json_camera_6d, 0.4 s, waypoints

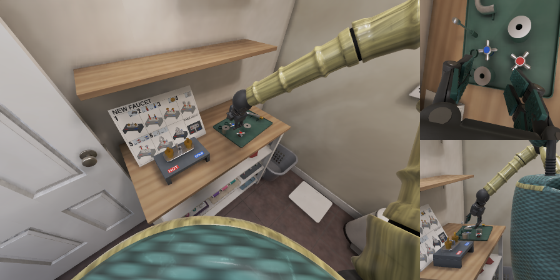R 137 -106 796, 1 23 97, 44 87 -21, 62. Base. Head 3 46. Camera 615, 0 -70 -72
{"arm": {"position": [0.137, -0.106, 0.796], "rotation": [0.896, -0.433, 0.095, 0.443, 0.871, -0.212], "gripper": 0.062}, "base": [0.000, 0.000, 0.000], "head": [0.051, 0.798]}

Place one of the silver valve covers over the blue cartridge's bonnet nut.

{"arm": {"position": [0.210, -0.122, 0.849], "rotation": [0.273, -0.957, 0.095, 0.962, 0.269, -0.049], "gripper": 0.062}, "base": [0.000, 0.000, 0.000], "head": [0.052, 0.797]}
